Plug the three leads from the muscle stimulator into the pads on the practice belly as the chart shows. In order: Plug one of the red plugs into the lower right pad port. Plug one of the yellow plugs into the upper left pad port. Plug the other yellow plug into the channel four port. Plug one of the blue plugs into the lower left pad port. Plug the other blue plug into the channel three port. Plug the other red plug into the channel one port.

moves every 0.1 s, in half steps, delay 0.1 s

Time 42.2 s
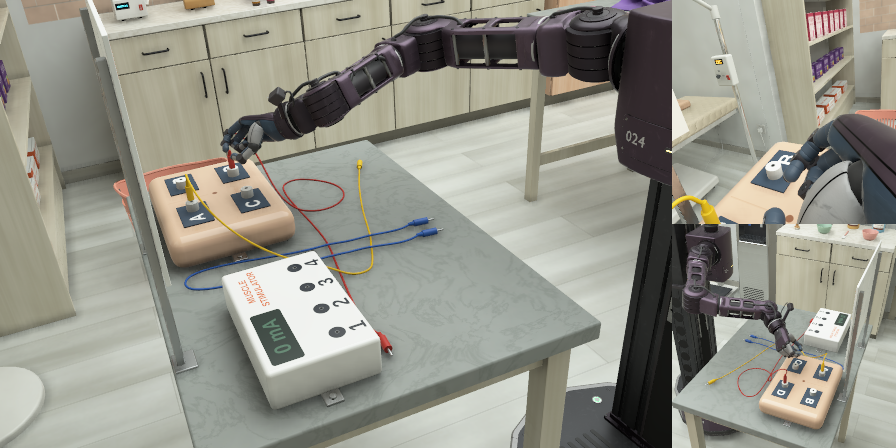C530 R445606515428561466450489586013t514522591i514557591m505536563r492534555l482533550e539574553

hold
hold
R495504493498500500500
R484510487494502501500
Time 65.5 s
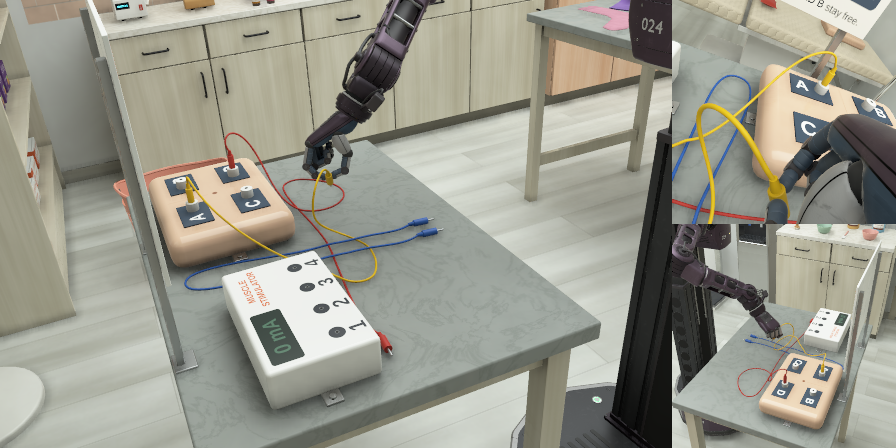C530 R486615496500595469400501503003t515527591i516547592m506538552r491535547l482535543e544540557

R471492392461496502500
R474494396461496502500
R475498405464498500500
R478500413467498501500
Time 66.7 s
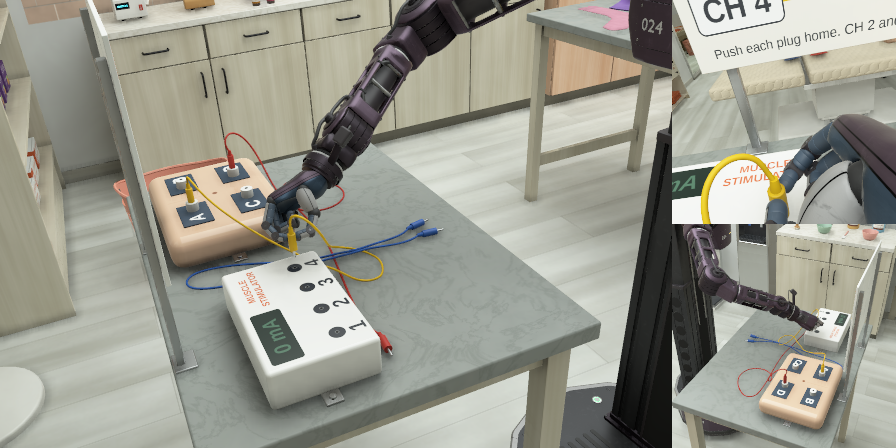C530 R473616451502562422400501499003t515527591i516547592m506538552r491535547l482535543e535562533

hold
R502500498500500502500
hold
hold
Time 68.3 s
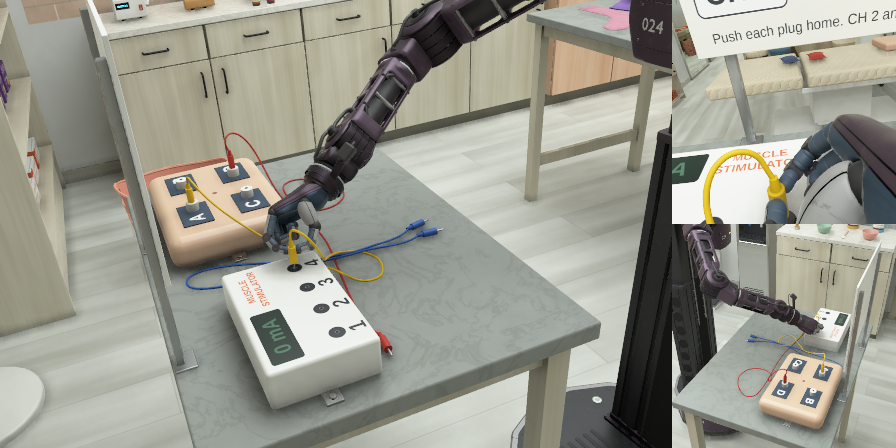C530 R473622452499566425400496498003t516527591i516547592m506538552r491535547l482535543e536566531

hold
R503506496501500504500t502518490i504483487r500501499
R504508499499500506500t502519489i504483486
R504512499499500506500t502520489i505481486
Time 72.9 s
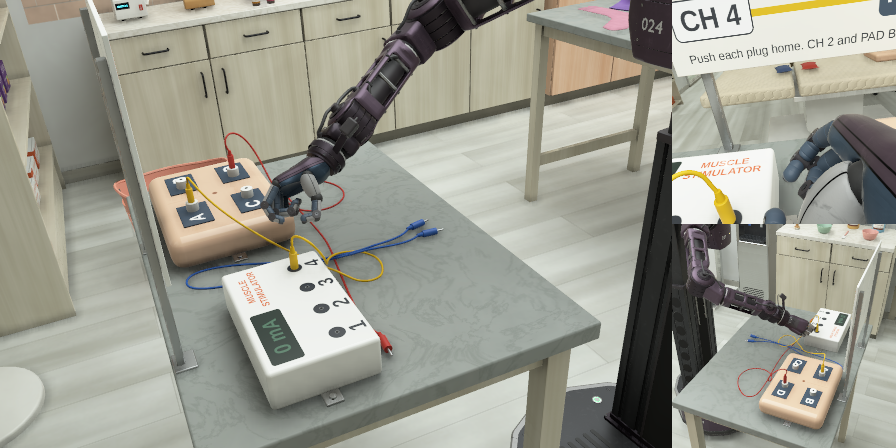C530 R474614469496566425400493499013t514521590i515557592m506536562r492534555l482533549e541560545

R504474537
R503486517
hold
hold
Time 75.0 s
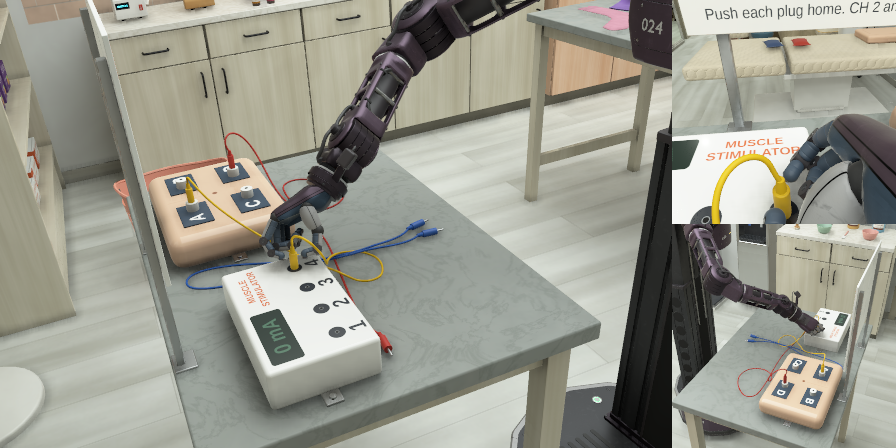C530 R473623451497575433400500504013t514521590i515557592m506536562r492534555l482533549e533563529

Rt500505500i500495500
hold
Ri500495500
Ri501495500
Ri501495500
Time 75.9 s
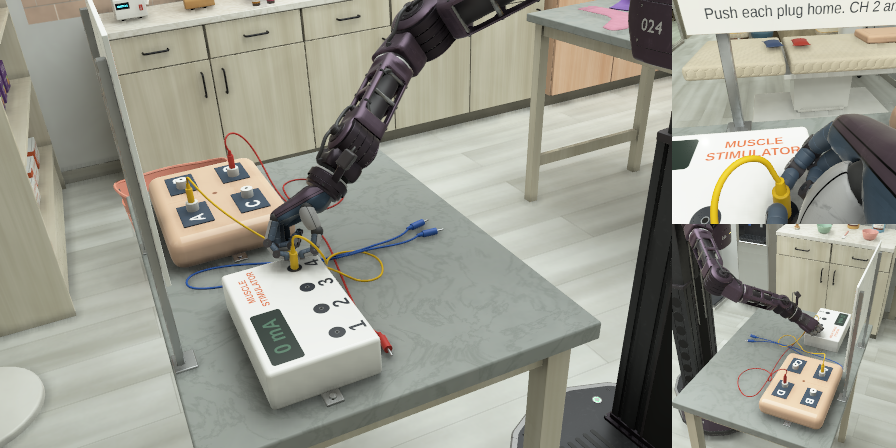C530 R473624451497575433400500504004t514526590i515548592m506536562r492534555l482533549e533563529

Rt502513493i503487491
Rm500500497l500500498
Rt502513494i502485491m500500497r500500498l500500498
Rr500500498
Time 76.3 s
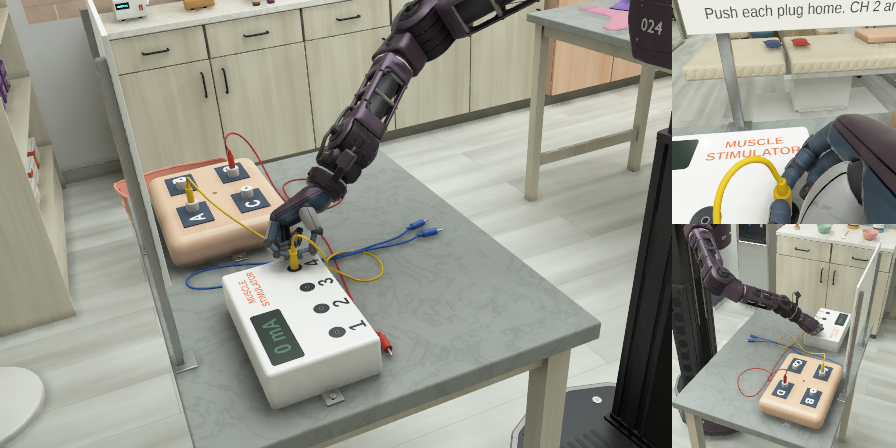C530 R473624451497575433400500504002t514528589i515548591m506536558r492534552l482533547e533563529

Rm500500497r500500498l501501498
Rt503514493r500500498
Rt503516491i504484488m500500497r500500498l500500498
R504496501t503518490i504482487r500500498l500500498
R504494501498500498500i504482486m500501498r500501498
R502492500l500501499
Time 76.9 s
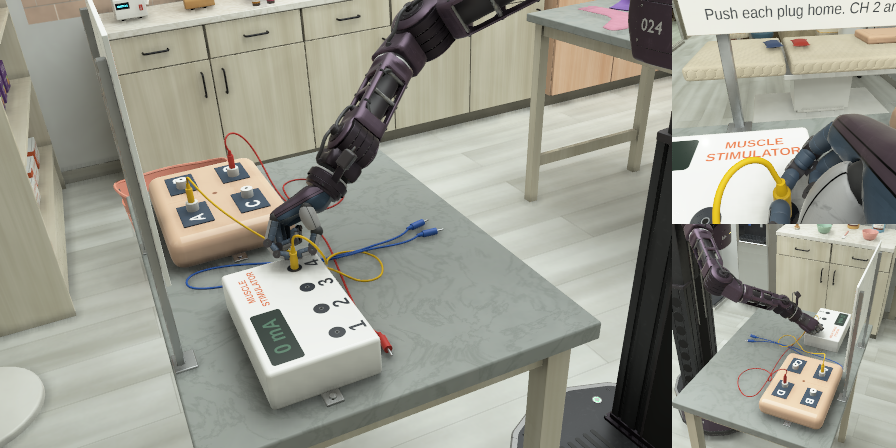C530 R473623451497575433400500504002t514528590i515548592m506536554r492534549l482534544e533562529

R502490500498500498500t504518489
R502492498
R502496498i504481485r500501499l500501500
R502500498
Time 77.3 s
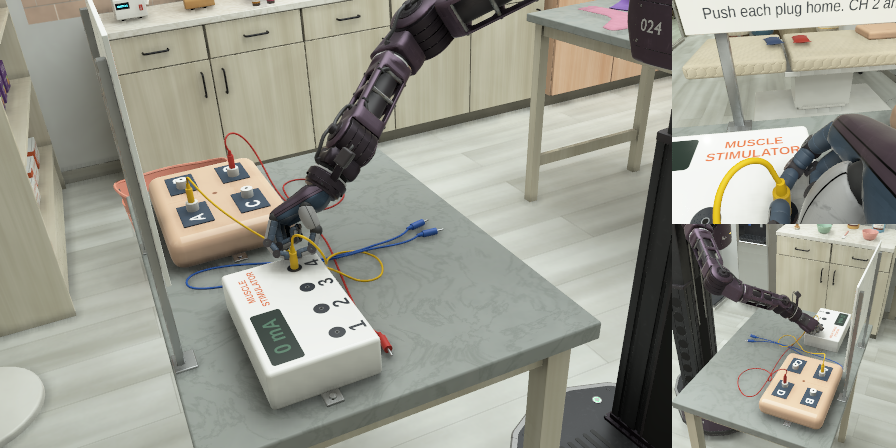C530 R473623451499574433400502504002t514528590i516548592m506537553r492535548l482535543e533562529

R502502500
R502504500
hold
hold
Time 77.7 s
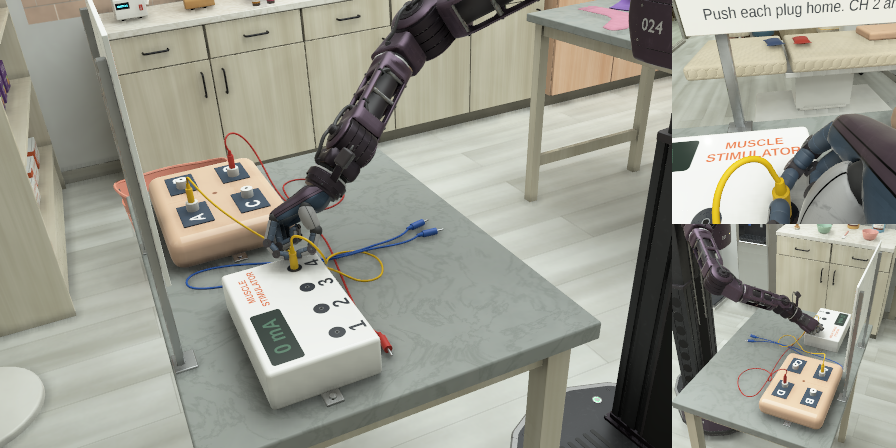C530 R473623451498574432400502504002t514528590i516548592m506537553r492536547l482535543e533562529

hold
R504506501
R502508500
R502512500
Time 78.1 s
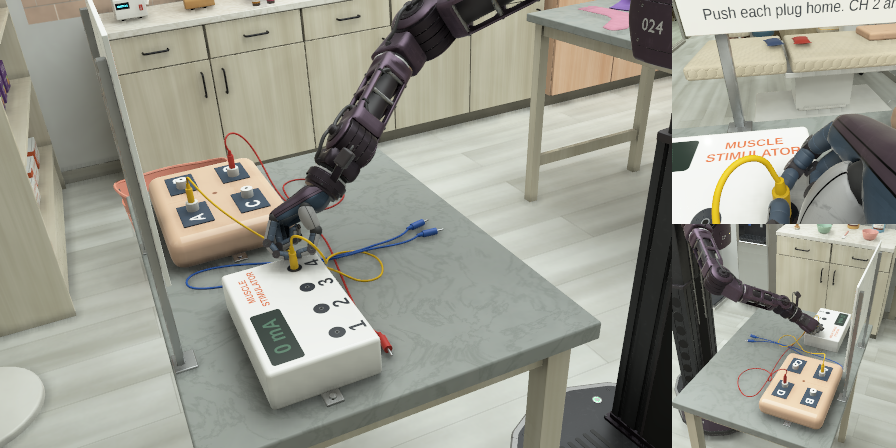C530 R473623451498574432400501504002t514528590i516548592m506537553r492536547l482535543e533563529

R502516500
R504518501
hold
R504512499
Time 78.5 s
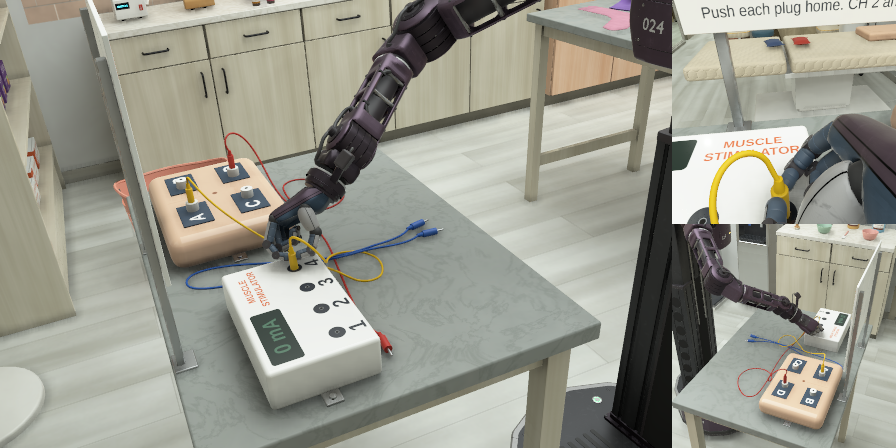C530 R473624451498574432400501504002t517528590i516548591m506537553r492536547l482535543e533563528

R504504499
R506496499
R506494499
hold
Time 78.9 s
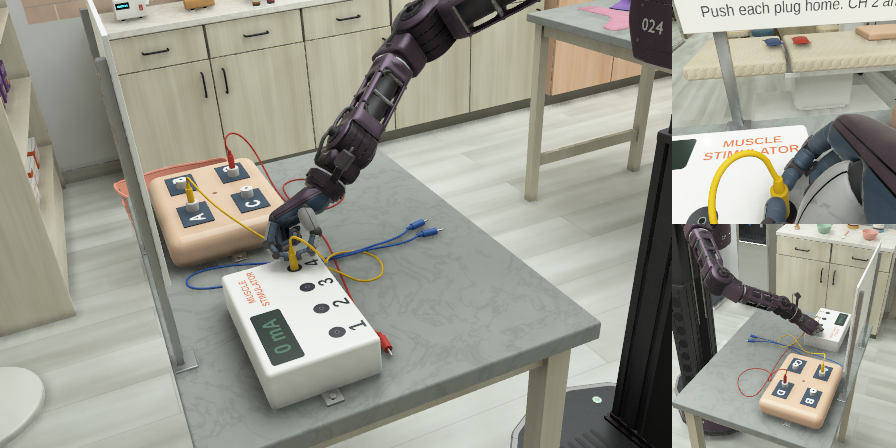C530 R473624451498574433400502504002t516528590i516548592m506537553r492536547l482535543e533563529

hold
R504498499
R504502499t500514492i503485490
Rt500505498i501495497
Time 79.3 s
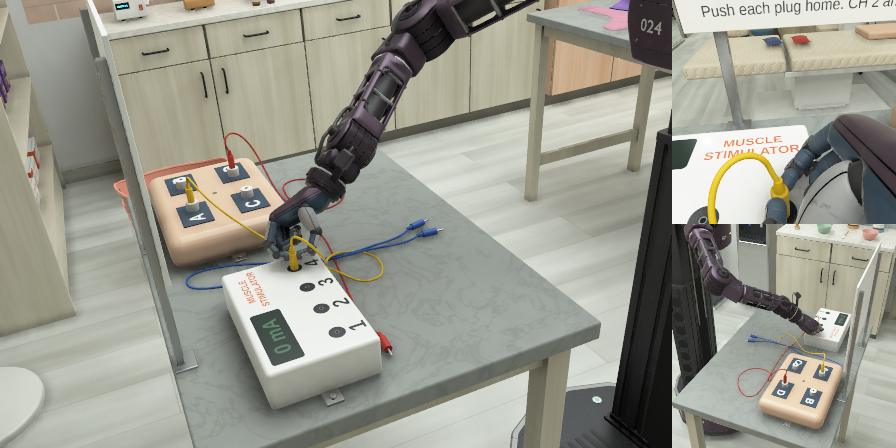C530 R473624451498574433400502504002t516528590i516548592m506537553r492536547l482535543e533563529

Rt500499500i500501500
Rt500496500i499503500
Rt500494501i499505500
Rt499492501i499509499m500499504r500500501l500498502
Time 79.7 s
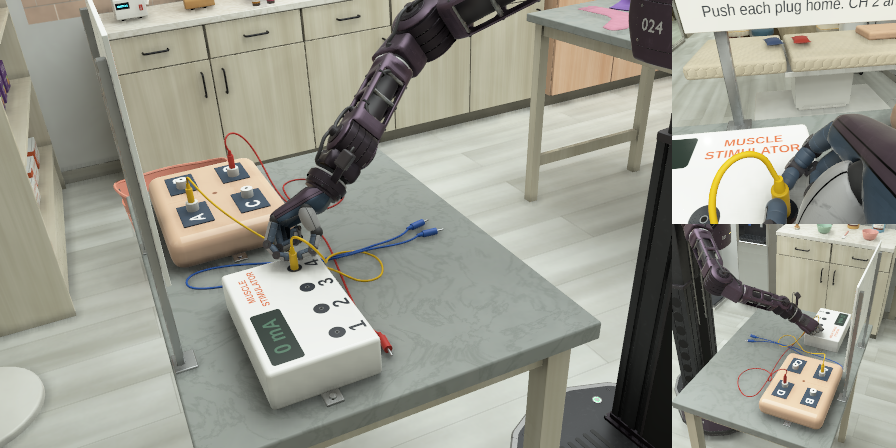C530 R473624451498574433400502504006t516526590i515550592m506537553r492536547l482535543e533563529

Rt499496500i499508500m500500505r500498505l500499502
Rt499499499i500504500m500500505r500499504l500498505
Rm499500505l500499503
R501496504m499500504r500500502
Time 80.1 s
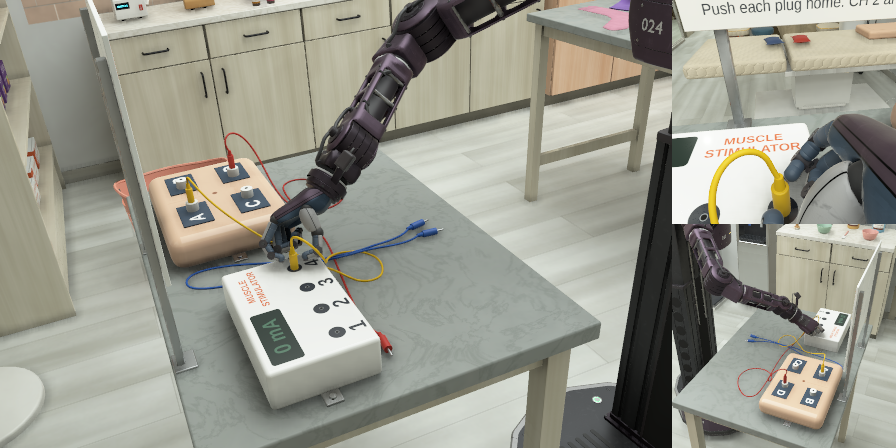C530 R473624451498574433400502504014t515521590i514558591m506537558r492534551l482533546e533563529

R502490512m500500503l501500501
R502482525m500500502r500500502
R504474537l500500501
R504466551r500500502l500500501
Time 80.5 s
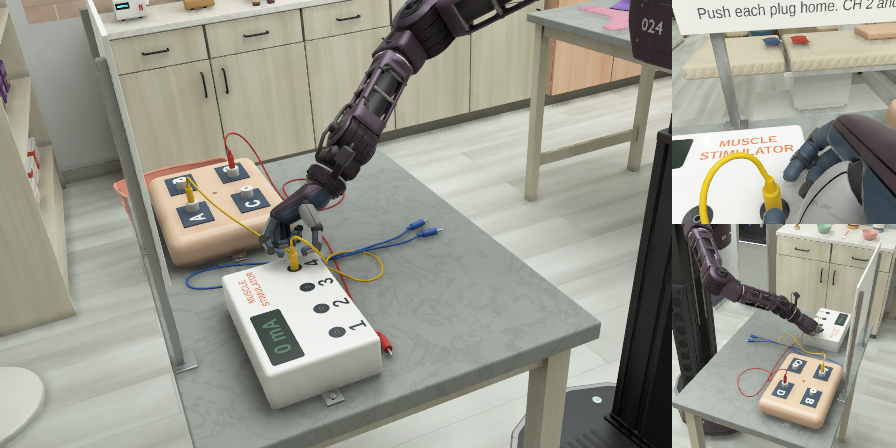C530 R473622454498574433400502505014t515521590i515558591m505537562r492534553l482533548e534561533

R504458561l500500502e505450554
R503452569e509444558
R503452569r500499501
R503462555
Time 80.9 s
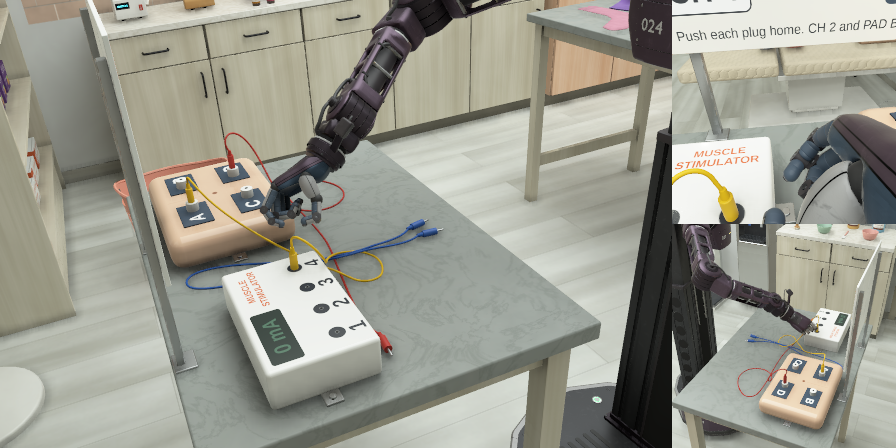C530 R474614467498574433400502505014t515521590i515558591m505537562r492534555l482533550e536551544

R504474537
R503488517
hold
hold
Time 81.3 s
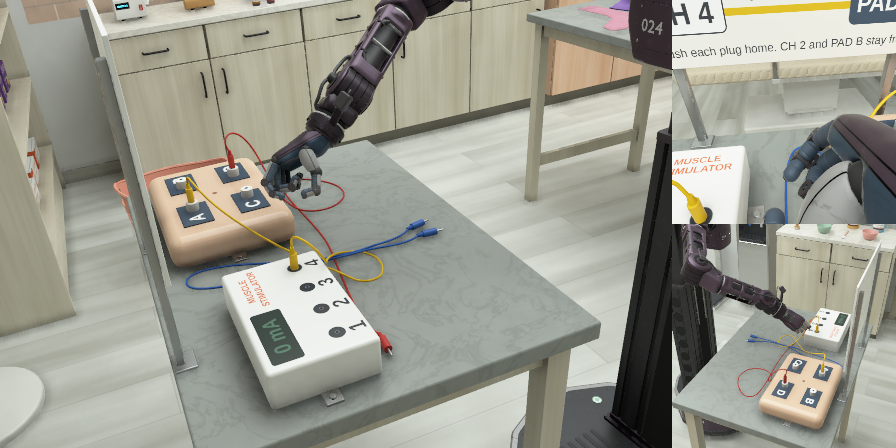C530 R474610474498574433400502504014t515521590i515558591m505537562r492533555l482533550e537548547

hold
R502498500
R502488500e500488500
R502474498e500474500
R502456498e500458500
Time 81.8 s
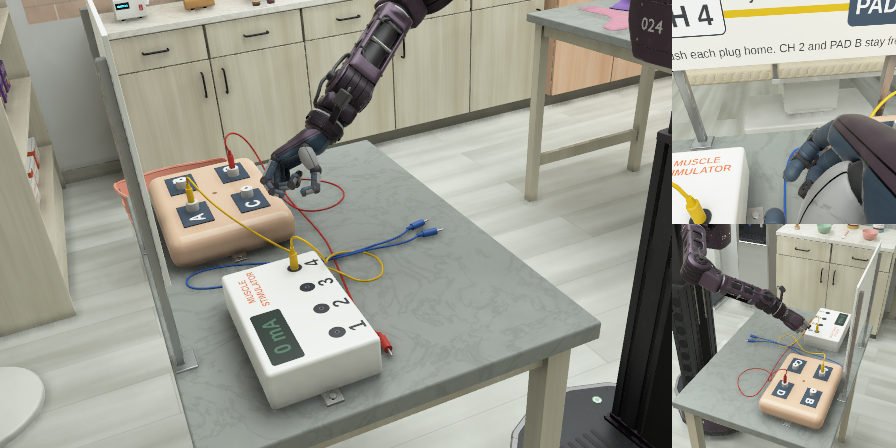C530 R474608474498574433400502504014t515521590i515558591m505537562r492533555l482533550e537545547

R502446498e500448502
R502442498e500446502
R502446498e500448502
R502452498e500454500
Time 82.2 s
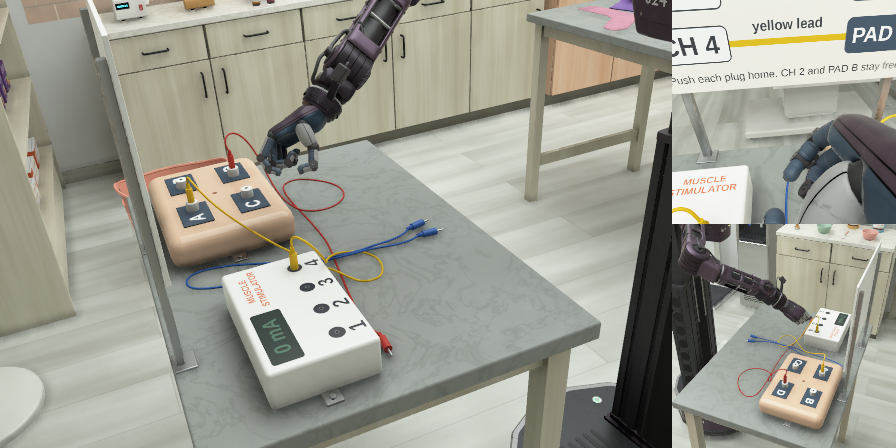C530 R474597474498574433400502504014t515521590i515558591m505537562r492533555l482533550e537535548

R502454498e500454500
R502462498e500458498
R502474498e501472496
hold
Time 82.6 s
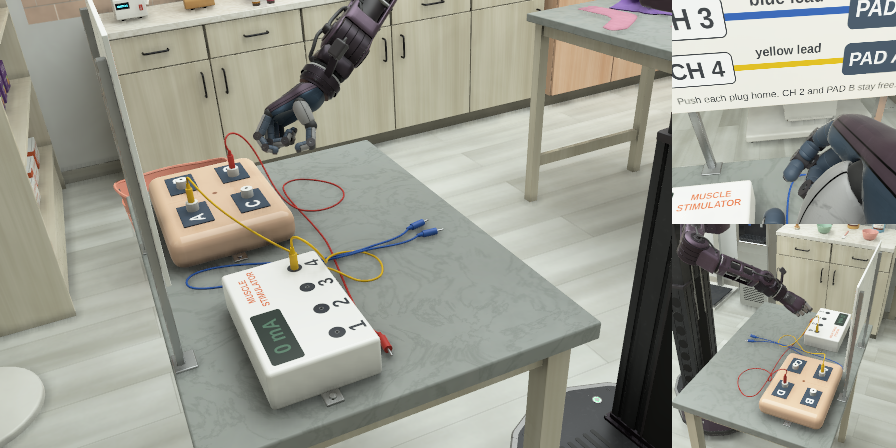C530 R474590474498574433400502504014t515521590i515558591m505537562r492533555l482533550e537528547

hold
R500500498
hold
hold
R506498501500496500500
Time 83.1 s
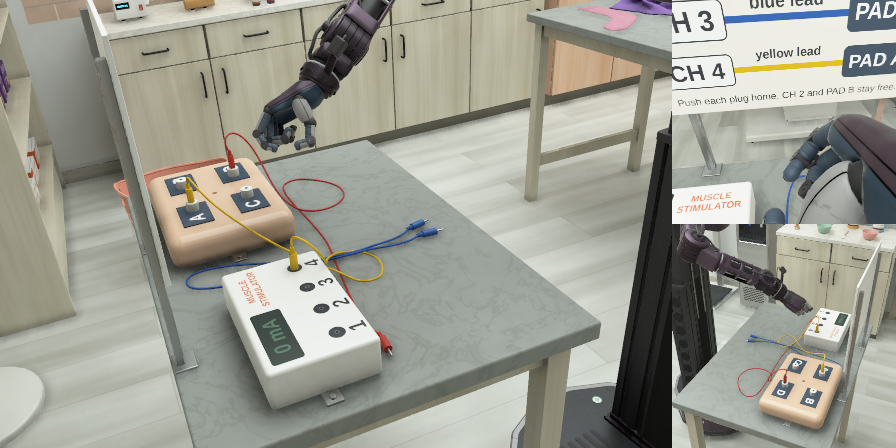C530 R474590474498574433400502504014t515521590i515558591m505537562r492533555l482533550e537527547

R510500502500490500500
R515506505502480500500
R521510508504472501500
R525510510504466503500
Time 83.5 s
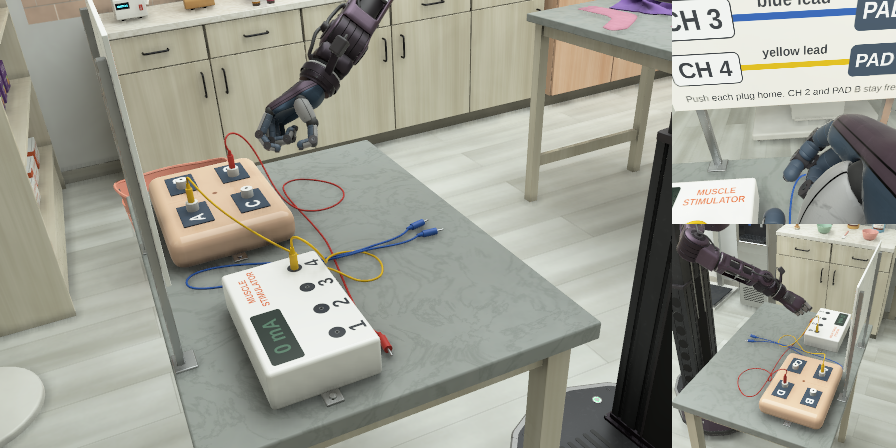C530 R476591474504574433400502495014t515521590i515558591m505537562r492533555l482533550e536524547

R527510510504462503500
R529512511504460503500
R529512511504460503500
R529514511506460503500
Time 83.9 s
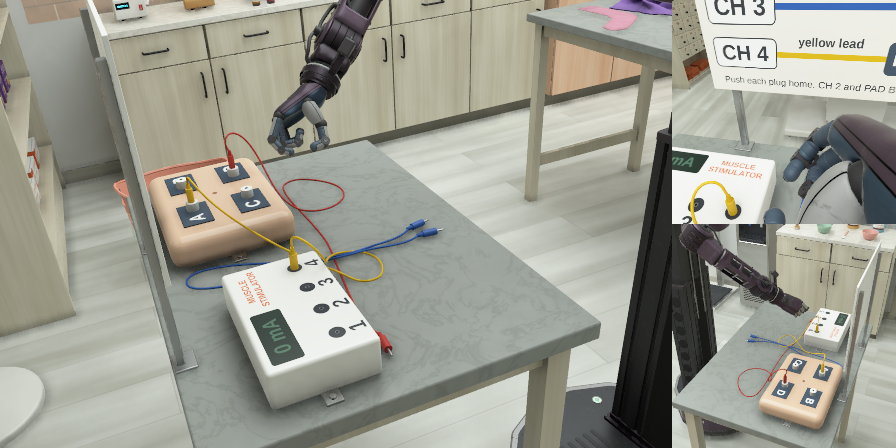C530 R481593477519576438404500471014t515521590i515558591m505537562r492533555l482533550e532517543

R529512511506460503500e487494482
R531514511506460503500e492502487
R533518511504460501500e496512489
R535520512504460503500e496518489
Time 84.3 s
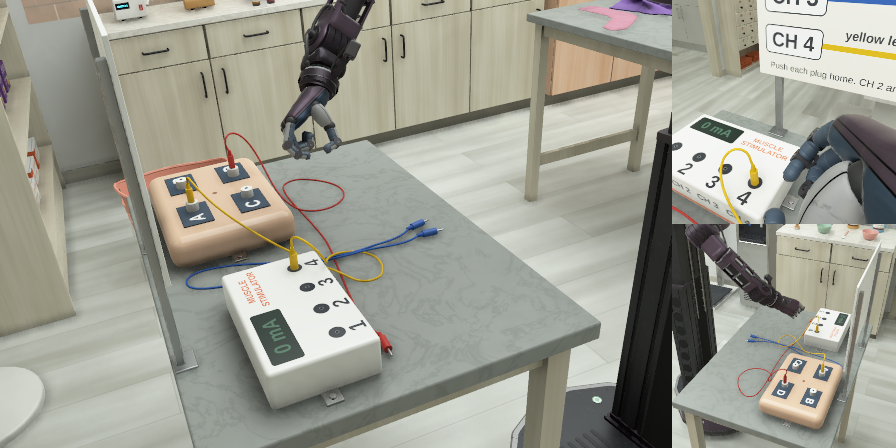C530 R487596479533578447416499446014t515521590i515558591m505537562r492533555l482533550e531516540

R537526512504458503500e498526489
R540530513503458505500e499530492
R542534513501458504500e502532490
R542534515501460504500e502534490
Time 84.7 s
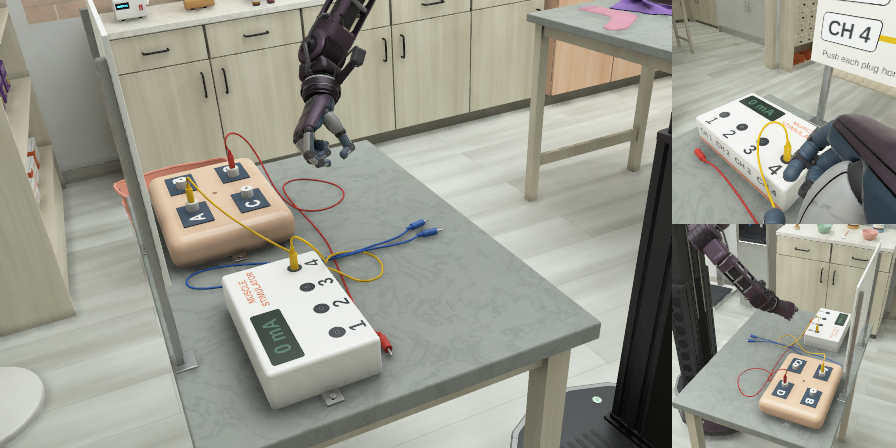C530 R494602482544580460434499425014t515521590i515558591m505537562r492533555l482533550e530522539

R542534515502460502500e500534486
R542536513504460503500e501532484
R542534513503460505500e497528481
R542534513503460505500e495528479
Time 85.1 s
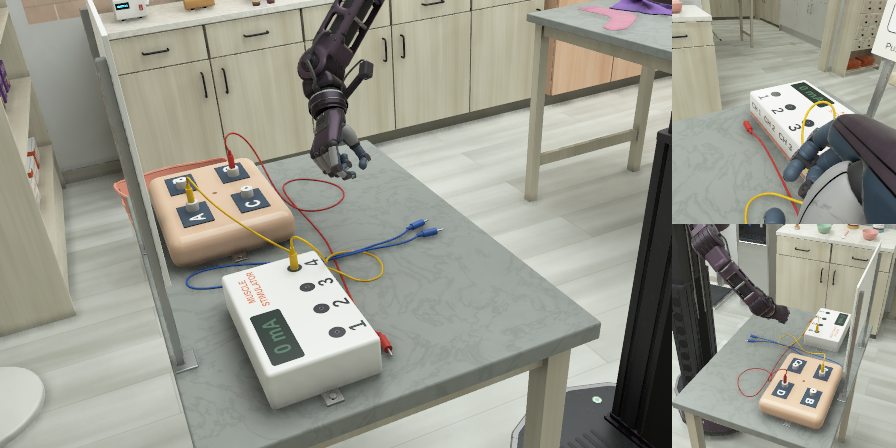C530 R503609486552582474456499410014t515521590i515558591m505537562r492533555l482533550e530528536

R542534513501460504500e499528480
R542536513501458504500e500532478
R542538515501458504500
R540540513501460504500
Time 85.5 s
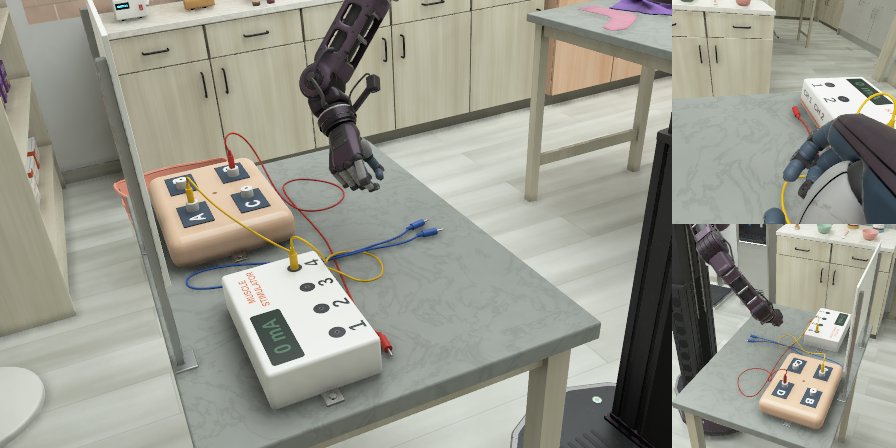C530 R511616489554583490483499402014t515521590i515558591m505537562r492533555l482533550e530533532

R540544513501460504500
R541548511499460504500
R538550512499460506500
R537548512497462506500
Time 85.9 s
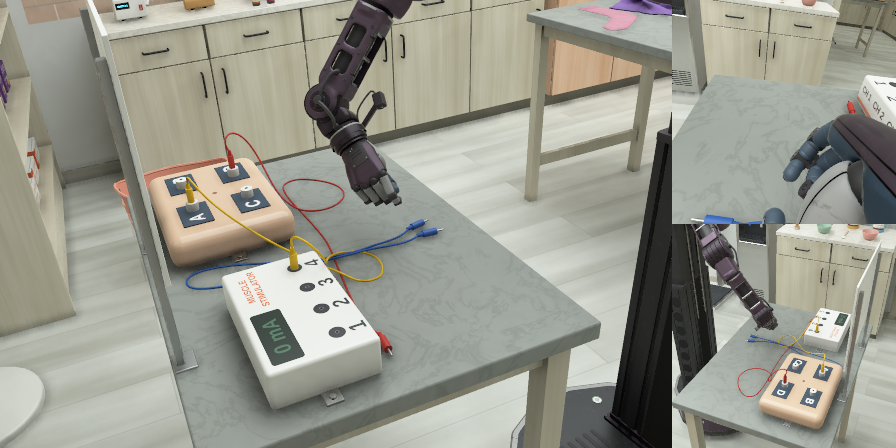C530 R518625492553585504510499400014t515521590i515558591m505537562r492533555l482533550e531540525

R533542509497466504500
R525532506500474502500
R515520505500484502500
R508510501
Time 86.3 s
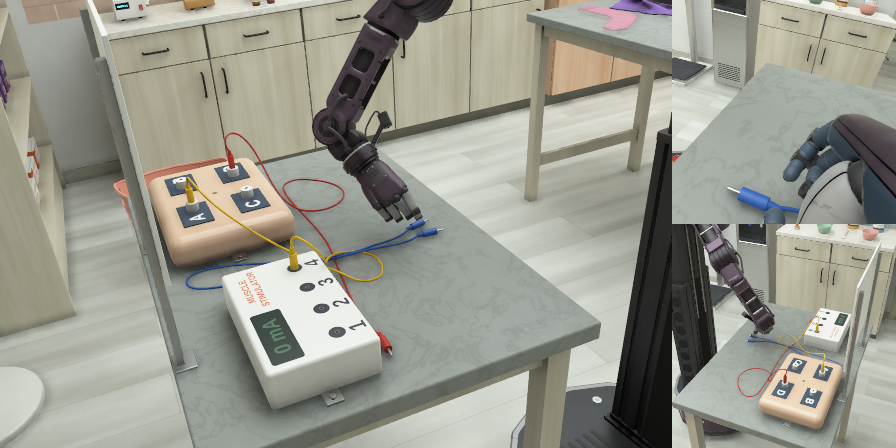C530 R523633494549586513530498405014t515521590i515558591m505537562r492533555l482533550e532546520

hold
hold
hold
R509506495
R516514490502504500500
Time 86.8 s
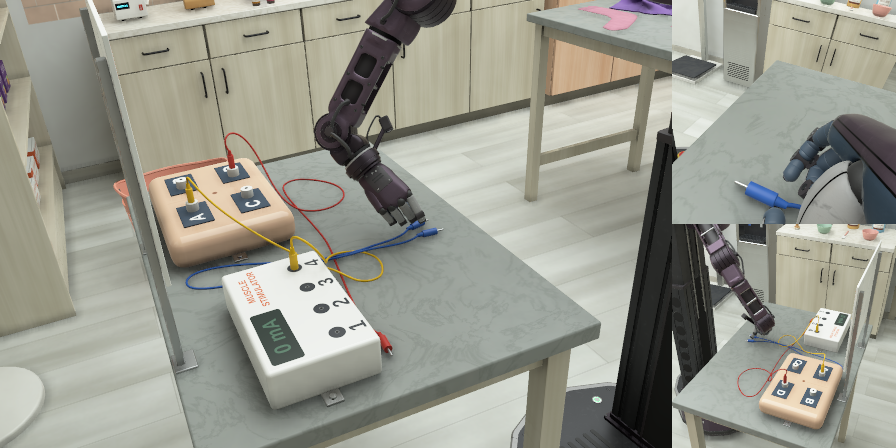C530 R524634494548586514532497405014t515521590i515558591m505537562r492533555l482533550e532547520

R525524484500506500500
R525530482500506500500
R521532485500504500500
R511528492
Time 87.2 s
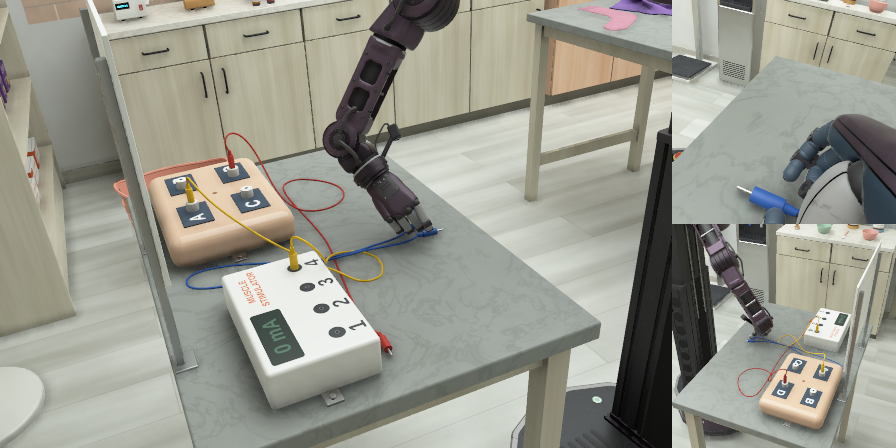C530 R528639492549586512529497404014t515521590i515558591m505537562r492533555l482533550e534550518

R505522497
R506520501t498501501
Rt496500501
R509516506498500500500
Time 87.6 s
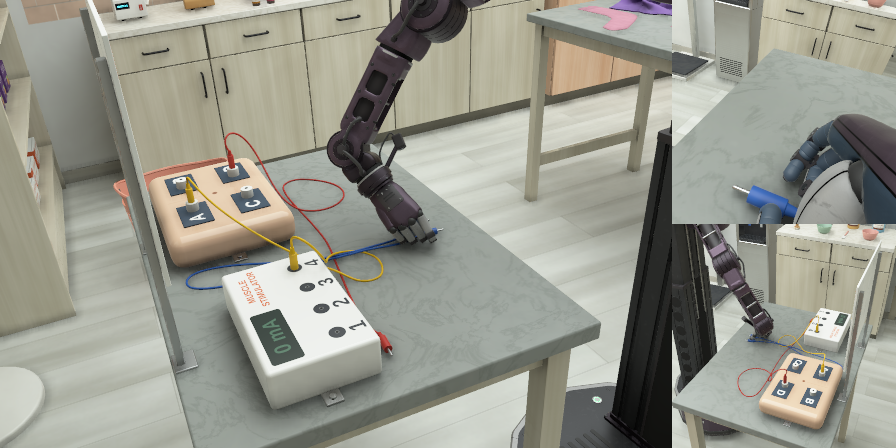C530 R528641490548586513528499404013t519521590i515558591m505537562r492533555l482533550e535553515

Rt493500501
hold
Rt492500501
R509510506t491500501
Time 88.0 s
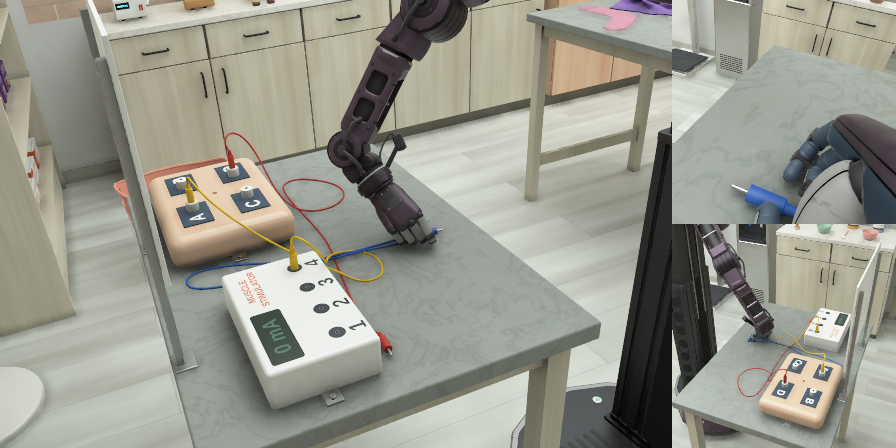C530 R528641490548587514528500404013t520522590i515558591m505537562r492533555l482533550e535552516

R509506506t490500500
R509504506t494505500i500495500
R507504505t496505500
Ri500495500
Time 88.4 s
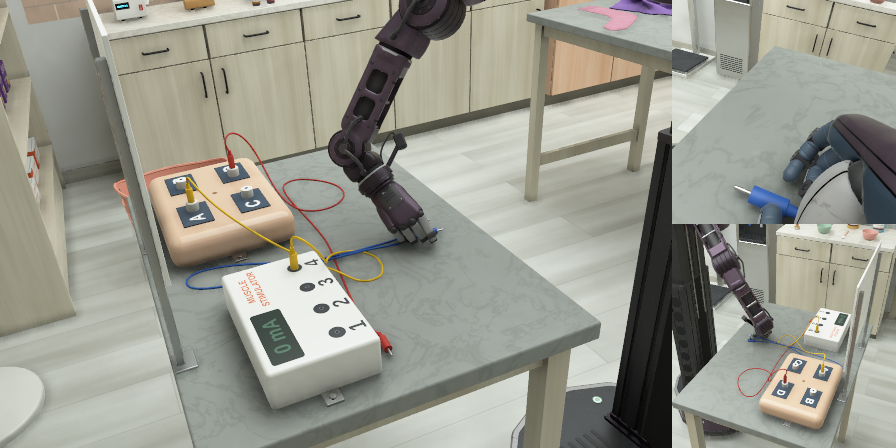C530 R528641491548587514528500404010t517524590i515555592m505537562r492533555l482533550e535551517

Ri501495500
Rt497501500i501495500
Rt497498500i501495500
Rt497497500i500495500
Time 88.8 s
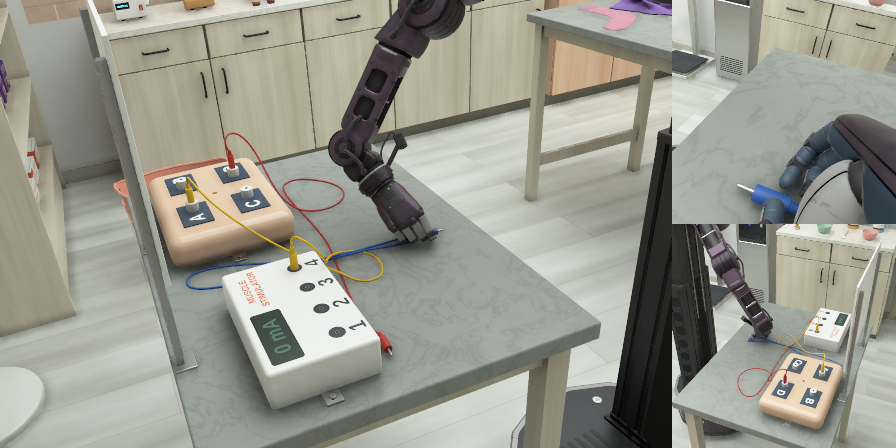C530 R528641491548587513528499404004t518527590i516549592m505537562r492533555l482533550e535552517

Ri500495500
Ri500495500
Rt498504500i501497498
Rt498510497i502492494m500500498r500500498l500500498
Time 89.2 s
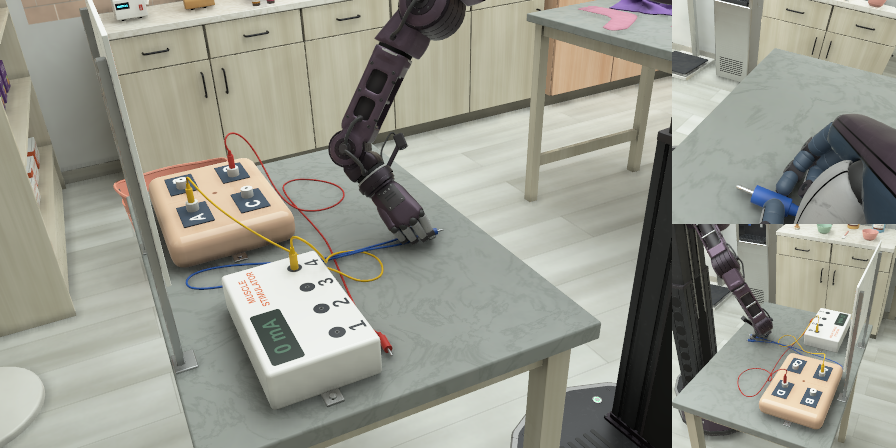C530 R528641491548587513528499404003t518525590i516545593m505537562r492533555l482533550e535552517

Rt499515493i503488490m500500497
R504502501t499515492r500500497l501500498
R504498501t499517491i503485490m500500497l501501498
R504488503i503485490r500500498
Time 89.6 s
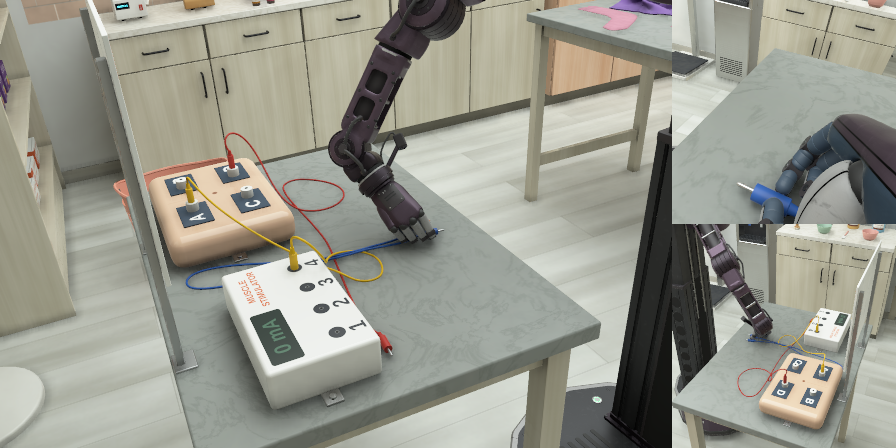C530 R528641491548587513528498404002t518526591i516546592m505537559r492533553l482533548e535552518

R501476504m500500497r500500498l500500498
R499462506t498513493i502489493r500500498l500500498
R498452512t497508496i501492496m500500497r500500498
R497452516r500500498l500500498
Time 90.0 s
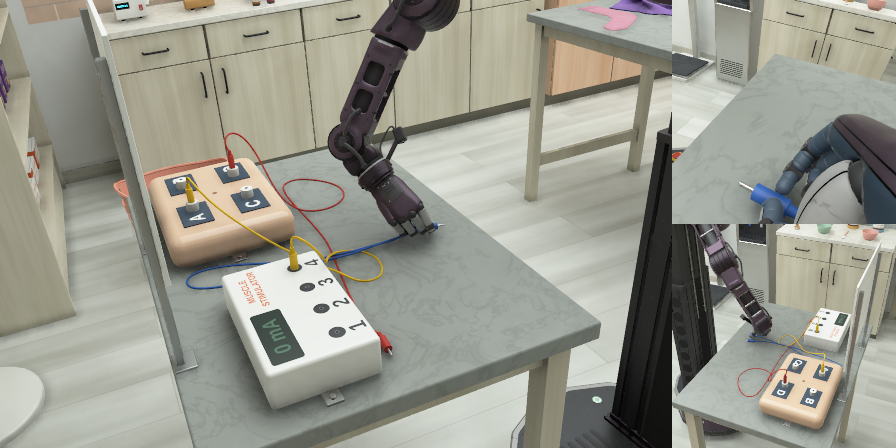C530 R528636492549587512528498404002t517526591i516546592m505537556r492533551l482534545e532545523

R497460516t499508495i502492495m500500498r500501498
R498474510m500501498l500501498
R501486504
Rr499501499
